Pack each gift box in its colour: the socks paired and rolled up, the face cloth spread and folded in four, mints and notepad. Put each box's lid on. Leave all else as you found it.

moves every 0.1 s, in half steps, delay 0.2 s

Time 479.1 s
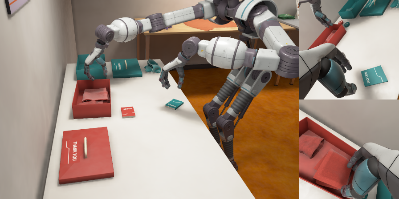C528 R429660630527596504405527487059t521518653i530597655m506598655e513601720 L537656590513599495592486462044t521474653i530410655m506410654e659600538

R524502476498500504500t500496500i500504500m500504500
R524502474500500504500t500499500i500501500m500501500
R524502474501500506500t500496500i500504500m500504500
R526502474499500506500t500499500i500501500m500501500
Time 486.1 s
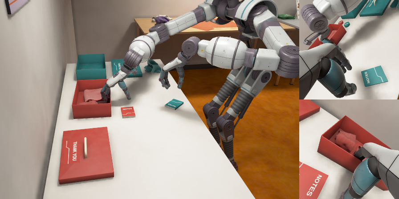C528 R457683602509600501401509487117t521489653i530627655m506625655e520618714 L537656590513599495592486462044t521474653i530410655m506410654e659600538

R496472498
R494470499502500498500t500503501m500499500
R492470499502500496500i500499500m500500499
R492470499t500507502i500496501m500498500
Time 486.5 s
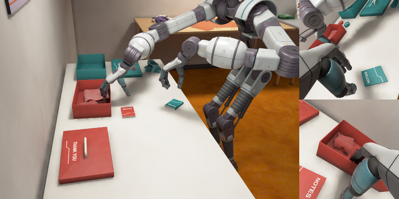C528 R457677602509600501401509487115t521490653i530626655m506626655e519615714 L537656590513599495592486462044t521474653i530410655m506410654e659600539

R494468499500500496500t500501500i500497500m500498500
R494468501502500496500t500501500i500498500
R492468501502500496500t500509501i500493501m500495500
R492470501t500499499i500499500m500497500
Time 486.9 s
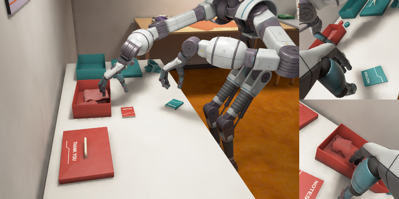C528 R455670602512599501402512487108t521495654i529622655m506624655e518612713 L537656590513599495592486462044t521474653i530410655m506410654e659600539

R483478514500500496500t500501499i500498499m500496500e491482507
R473486531501500492500t500500499i500500499e489484515
R465492539501500492500t500513502i500492501m500494500e490488519
R467492539501500492500t500501500i500499500m500498500
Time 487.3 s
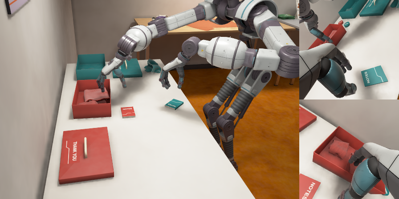C528 R452665604515599502402515487103t521497654i529619655m506620654e517608712 L537656590513599495592486462044t521474653i530410655m506410654e659600538

R467490539501500492500t500501499i500497500m500496500
R467490539501500492500m500496500
R469492539501500492500t500501499i500497499
R469492539501500492500t500503500i500499500m500499500
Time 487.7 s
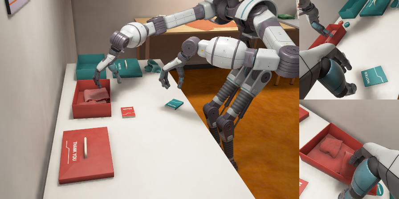C528 R445663613521598503403521487094t521501654i529615655m506616654e515605716 L537656590513599495592486462044t521474653i530410655m506410654e659600539

R467492539501500492500t500513501i500492501m500495500
R467490537501500492500t500503500i500498500m500497500
R467490537501500494500t500503500i500497500m500495500
R469492537501500494500t500501499i500499499m500496500
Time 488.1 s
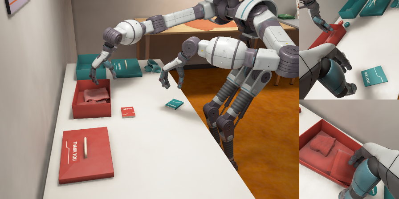C528 R439661621527596504405528487082t522508654i529609655m506611654e514604718 L537656590513599495592486462044t521474653i530410655m506410654e659600538

R469492537501500492500i500497500m500496500
R471492535501500492500t500501500i501500500m500499500
R482494522t500507500i500495500m500496500
Rt500501500i500498500m500499500
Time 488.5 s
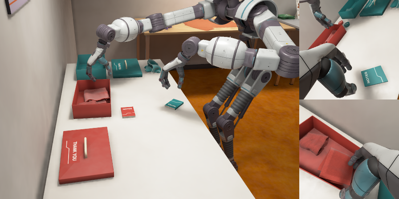C528 R432659629533594505407533487076t522510653i529607655m506606655e513601719 L537656590513599495592486462044t521474653i530410655m506410654e659600538

R500500500t500499500
R500500500
R501500506t500499500i500499500m500499500 L500500502
R509496535e483506558 L497498514
R520492568500498500500t500502500m500498500 L495498529500498498500
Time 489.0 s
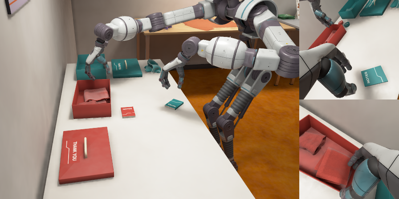C528 R431658631534594505407534487074t521511653i530605655m506605655e513600719 L537656590513599495592486462044t521474653i530410655m506410654e659600538

R524490590t500503500i500499500m500499500 L494496539498496498500
R524490590498496498500t500507500i500496500m500498500 L494496539498496498500
R526492586t500502500i500498500 L495498535500498498500
R526490584500496498500t500504500i500497500m500497500 L495498533500498496500
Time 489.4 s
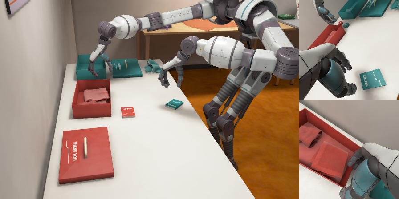C528 R434657643533594506407533486071t522512653i530604655m506604655e509603737 L536656595513599495592486464044t521474653i530410655m506410654e655602539

R526490584502496498500t500499500i500499500e501504596 L495498533
R526492586502496496500t500501500e504500592 L493498535500498498500
R526490588500496496500t500502500i500498500e508502592 L493496535498496498500
R526490588500496498500t500506500i500496500m500498500 L493496535498496498500
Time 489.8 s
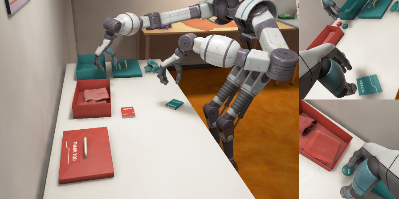C528 R440655661532594506407533483064t522516653i530601655m506601655e508607760 L535655603515599495592484465044t521474653i530410655m506410654e650604540

R524490586500496498500t499500500i501500500m500499500 L495498535500498498500
R524490586t500504500i500497500m500497500 L495498535500498498500
R526490586502496498500t500499500i500499500 L495498533500496498500
R526490586t500501500e524492582 L493498533
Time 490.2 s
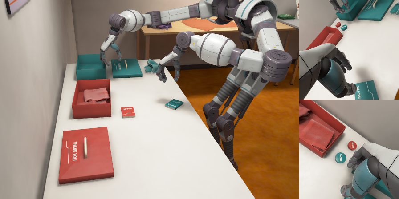C528 R446653680532594507408533481059t522520653i530598655m506599655e511607780 L534654610517598494593482468044t521474653i530410655m506410654e644606541

R524490584500496498500t500501500i500499500e526490582 L493498535500498498500
R526490584500496498500t500501500i500498500m500498500e530490582 L495498535498498496500
R531498575500496498500t500502500i500497500 L495498535498498496500
R534500567500494498500t500501500i500498500 L493496537500496498500
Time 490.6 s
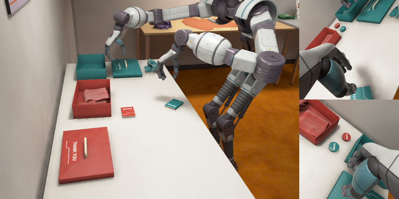C528 R451650699532594508408533478057t521520653i530597655m506597655e516606798 L533654618518598495593481470044t521474653i530410655m506410654e637609543

R536504563500494498500 L490500545e459508514
R536502561500494500500m500499500 L487500553500496500500e451510517
R536504561500494500500 L485500558498496500500e444514521
R536506563500494498500t500501500i500499500m500498500 L485502560500496498500e444516525
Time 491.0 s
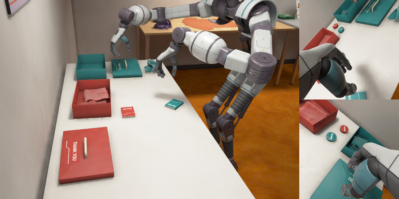C528 R458650714532594509409533475054t522521653i530595655m506596655e523606814 L531653626520598494594479472044t521474653i530410655m506410654e629611545

R536502563500494498500t500503500i500497500 L485500560500496498500
R536502563500494500500t500501500i500498500 L485500558500496498500
R538504563500494500500t500502500i500498500m500499500 L487502557500496500500
R536504563498494500500 L485502558500496500500
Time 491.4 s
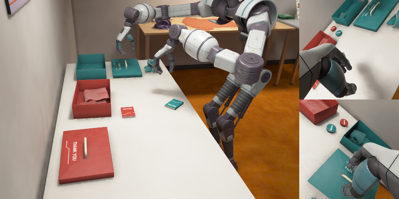C528 R466651727531594511410533470052t522522653i530594655m506594655e532603828 L528653639521598495594478475044t521474653i530410655m506410654e617614551

R536504563 L485502560500496498500
R536504563500496498500m499499500 L485500560500496498500
R536502561500494498500 L485500560498496500500
R536504561500494500500t500501500m500498500 L485502558498496500500e447506535
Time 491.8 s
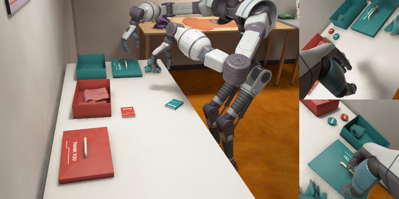C528 R474652741530595511411532467049t522524653i530592655m506593655e543600841 L525654652523597495595477478044t521474653i530410655m506410654e605618558

R538504563500494500500m500499500 L487500557500496500500e449504537
R538504563500494500500t500501500i500499500m500499500 L487500557500496500500e451506539
R536502563498494500500t500503500i500497500m500499500 L485500560500496500500
R536504563498494500500t500501500i500498500 L485502560500496498500
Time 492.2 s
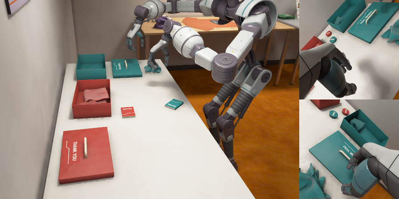C528 R482652755529595513413532463047t522524653i530592655m506591654e555594852 L522654664523597495595476482044t521474653i530410655m506410654e594620566

R536504563500494500500t500503500i500498500m500499500 L485502558500496498500
R535502557500494500500t499500500i500501500 L485502558500496500500
R521502536i500501500 L485500558500496500500
L485500560500496500500
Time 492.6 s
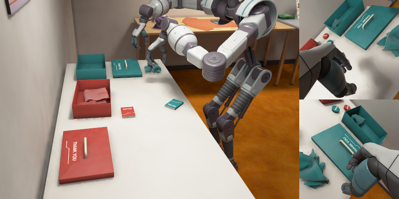C528 R490653768527595514414531458044t522526653i530589655m506590654e568585862 L519654677525597496596475485044t521474653i530410655m506410654e583622576

L485502558500496500500e458500548
L483502558500496500500e460498548
L485500558500496498500e462500550
L489500555500496498500e468502549
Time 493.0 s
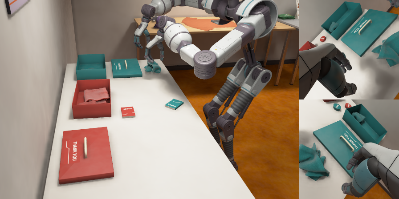C528 R493653773527595515415531457044t521526653i530590655m506590654e573581864 L515654692525597497596475488044t521474653i530410655m506410654e572623589

L493500535e483502530
Le495500509
hold
hold
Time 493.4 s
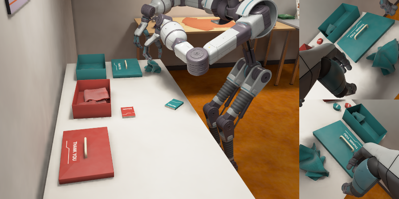C528 R493653773527595514415531457044t521526653i530590655m506590654e573581864 L513654701526596497596473490044t521474653i530410655m506410654e567623596

R500498500 L500500500
hold
hold
hold
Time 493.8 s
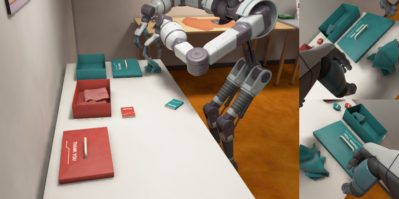C528 R493653773527595515415531457044t521526653i530590655m506590654e573581864 L513654701526596497596474490044t521474653i530410655m506410654e567623596

R500498500
hold
hold
hold
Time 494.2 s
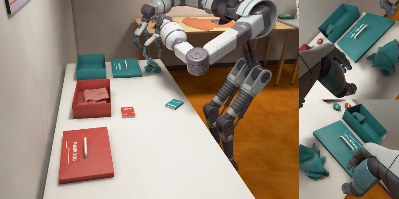C528 R493653773527595514415531457044t521526653i530590655m506590654e573581864 L513655701526596497596474490044t521474653i530410655m506410654e567623596

R504508498498504502500 L505508510503508506500t500498500i500501500
R507516493497508506500 L510514517505516512500t500495500i500503500m500501500
R511518493497508508500 L514518521505520514500t500499500i500500501m499500500
R511514493497508508500 L514518521505520514500t500496499i500503500m500502500
R509516493497508508500 L514518519507520513500t500501500i500501500m500501500
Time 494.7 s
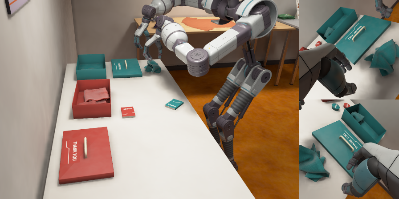C528 R494655772526596513413529459044t521526653i530590655m506590654e574580865 L514656703522598497596478484041t521472653i530411655m506410654e568624595

R507518491497508508500i500499500 L512520519507520513500i500502499m501500500
R507518491497508508500 L512520521507520513500t500497500i500504499m500501500
R509516491497508508500 L512518521507520513500t500499500i500502500
R509516493497508508500 L512518519507520513500t500501500i500499500m500501500
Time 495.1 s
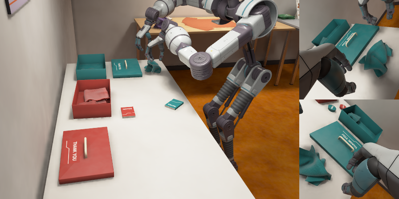C528 R495658771520597509409522464044t521526653i530590655m506590654e576579866 L516660707511599499594489469038t521471653i530413655m506411654e572628593

R509518493497508508500 L512520519507518513500t500495499i500502500m500502500e519514486
R509518493499508508500 L512518521505518514500t500499500i500501500m500501500
R509516491497508508500 L512518519505520514500t500498500i500502500m500504500
R509516491497506508500 L512520519507520513500t500498500i500501500m500501500
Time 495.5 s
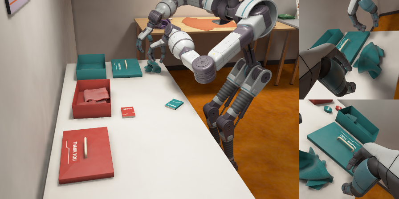C528 R497662769515599506406516469044t521526653i530589655m506590654e578578866 L518664712501600503589500455036t521469653i530415654m506412654e576632590

R509518493497508508500 L512520519507520513500t501491498i500505499m500503499
R509518493497508508500 L512518519507520513500t500499500i500501500m500502500
R507516491497508508500 L512518519507520511500t500501500m500501500
R505516493499506506500 L508522519509518511500t500495499i500504499m500502500
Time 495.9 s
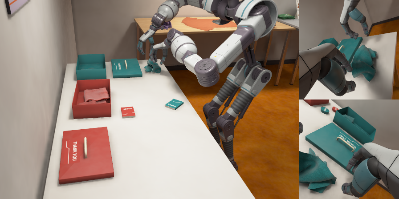C528 R499666767509600503404509475044t521526653i530589655m506590654e579578867 L520668717492599507581511442028t522465652i530418654m506415654e580636588

R504516496500504504500 L502520520511518509500t500501501i500501501m500502501
R504516498500504504500 L500520520511518507500i500499500m499500500
R504514498 L500520518511518507500t500496499i500503499m500503499
R504514498498502502500 L500522518511518507500t499500500i500501500m500503500
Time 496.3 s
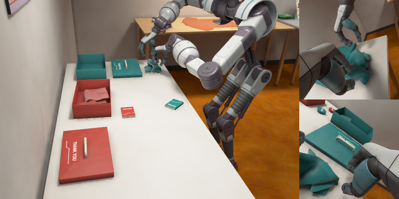C528 R500670765504600501402504479044t521526653i530589655m506590654e578580866 L521673722484597516569522431023t522463652i530420654m506418655e585639586

R504514496498504502500 L500520518511518509500t500497499i500502500m500501500
R504514498500504504500 L498520518511518509500t501492498i500505499m500502499
R504514498500504504500 L500522518511518507500t500501501i500500501m500502500
R502514498500504502500 L500522518511518507500t500502500i500499500m500501500e495486494
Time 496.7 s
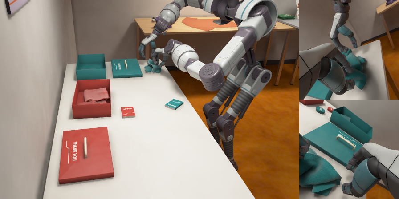C528 R501673765502600500402502481044t521526653i530589655m506590654e577580866 L521677726482595524559530425021t522462652i530421654m506420654e587641585

R502514496500504502500 L499518516511518507500t500496499i500503499m500503500e491484495
R502510498 L499512510507510505500t500501501i500500501m500501501e494490497
L500506504t500498500i500502500m500501500e498498498
Lt500492498i500506498m500503499e500498500
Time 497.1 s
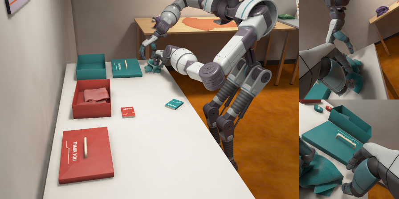C528 R501676764500600500401500485044t521526653i530589655m506590654e576583866 L521681731480592535545540420014t522458651i530425653m506422654e586638584

Lt500503501i500499500m500499500
Lm500499500
Lt499507502m500498501
hold
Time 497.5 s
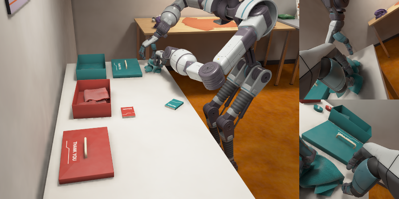C528 R501676764500600500401500485044t521526653i530589655m506590654e576582866 L521681731480591535545541420008t522454651i530428653m506424653e586638585

R498500498
hold
hold
hold
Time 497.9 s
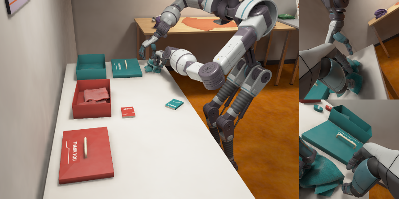C528 R501676764500600500401500485044t521526653i530589655m506590654e576583866 L521682731480591535545541420019t521461653i530423654m506422654e586638585

R502512500 L500508500500502500500
R504522498 L500514500
R502526496 L498518500
R502524496 L498518500
R502526496 L500516500
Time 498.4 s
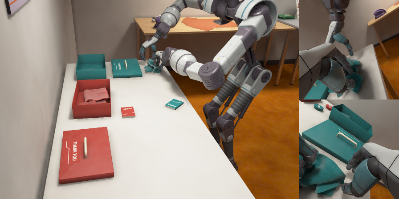C528 R501679764500600501401500485044t521526653i530589655m506590654e575584865 L521683731480591535544541420019t521461653i530423654m506422654e586638585

R504524496 L500514500
R502516498 L500510500
Lm500501500
hold
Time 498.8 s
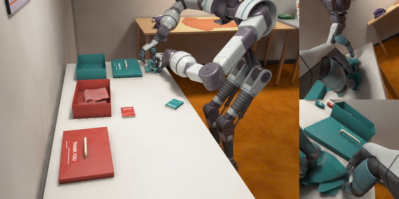C528 R502684763500600501401500485044t521526653i530589655m506590654e574587864 L521686731480591535544541420018t521461653i530423654m506422654e586640585

Rt500502500i500497500m500498500
Rt500505500i500494500m500495500 Lt501501500i500499500
Ri500494500m500495500 Lt501502500
Rt500505500i500496500m500495500
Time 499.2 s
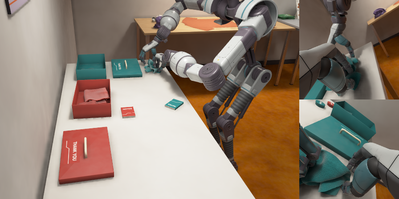C528 R502685763500600501401500485042t521527653i530588655m506589654e574587864 L521687731480591535544541420018t521461653i530423654m506423654e586640585

Rt500501500m500499500
Rt501507499i500495499m500498500 Lt500502501
Rt500502500i500498500m500497500 Li500500501
Rt500504500i500495500m500495500
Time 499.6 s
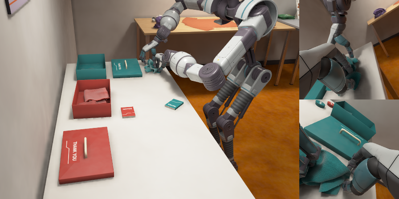C528 R502685763500600501401500485032t521531653i530583655m506584654e574587864 L521687731480591535544541420018t521461653i530422654m506423654e586640585

Rt500503500i500496500m500495500
Rt500504500i500495500m500495500
Rt500504500m500496500 Lm500499500
Rt500501500i501500500m500499500
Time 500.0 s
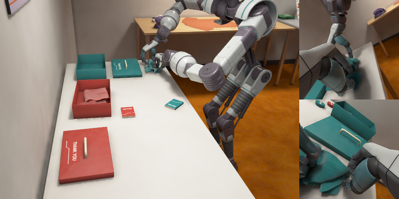C528 R502685763500600501401500485021t522536653i530577655m506579654e574587864 L521687731480591535544541420018t521461653i530423655m506423654e586640585

Rt500506498i500495498m500498499 Lt501503501
Rt501513496i500491497m500495498
Rt501516496i499489497m500494498 Li500499499
Rt501512497
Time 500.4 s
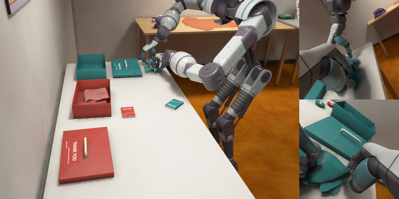C528 R502685763500600501401500485013t522541652i530573654m506576654e574587864 L521687731480591535544541420019t521461653i530423655m506422654e586640585

Ri500494498
Rt501509497i500493498m500498500
Ri500492498m500498500 Lt500503500i500501500
Rm500498500
Rt501510497i500491497m500498500
Lm500500501
Rt501511497m500498500 L500504500
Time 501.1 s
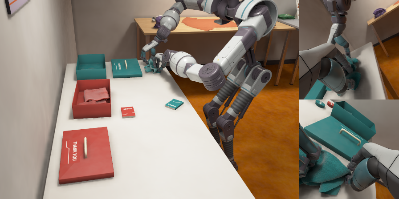C528 R502685763500600501401500485000t522549651i530568653m506568652e574587864 L521687731480591535544541420019t522462653i530423654m506422654e586640585

Ri499490497 L500508500
L500512500
Rt501512496m500498499
Ri500489497 Lt500503501
Ri500489496 L498508500
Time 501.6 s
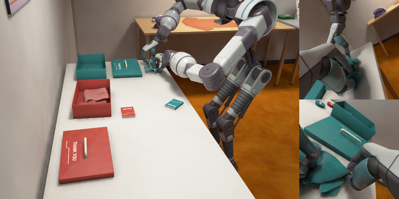C528 R502684763500600501401500485000t522549652i529568654m506566652e574587864 L521687731480591535544541420018t521461653i530423654m506422655e587640585

Li500500501
Rt501513496i500489496 Lm500501499
L498508498t500504501
L499506490
Rt501513495m500499500 L500504482t500505502
Ri499488495 L501504472t499506502i500500499
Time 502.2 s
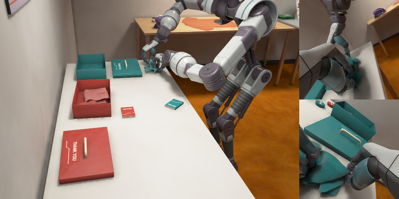C528 R502684763500600501401500485000t522549652i530568655m506565652e574587864 L521687731480591535544541420017t522460653i530423655m506423654e587640585

L503504464
Rm500499500 L504504459t499507501m500499500
R500500500 L504504459t499508501
L502506460
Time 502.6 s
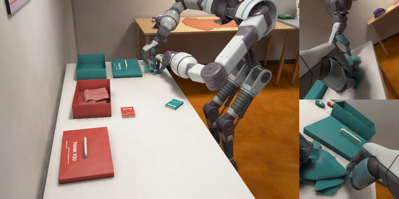C528 R502685763500600500401500485000t522550652i531568654m506564652e574587864 L521687725480591535544541420016t522459653i530422655m506423654e589637581

L502506460t498508501
L502506460
L502504462t498509501
L502504476
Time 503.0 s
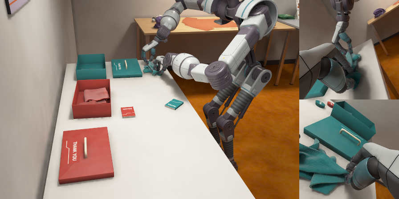C528 R502684763500600500401500485000t522550652i530568654m506563652e574587864 L522687717480591535544541420018t522460653i530422654m506422654e592633574

Lm500501500
Lt500505501m501500500
Lt501498500i500502500m500501500
Lt501493499i500504499m500502499
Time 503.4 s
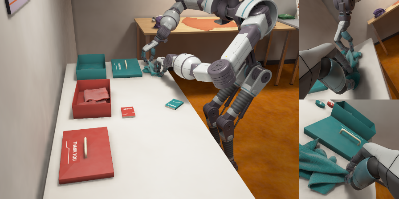C528 R502684763500600501401500485000t522550652i530568654m506563652e574587864 L523687712480591536544541420019t521461653i530422654m506422654e594630571

Lt501492498i500505498
L496504502494500497500t500497499i500502499
L495502507487500493500t500505501i500497501m500499501
L493500511483500490500t499511502i500492502m500495501
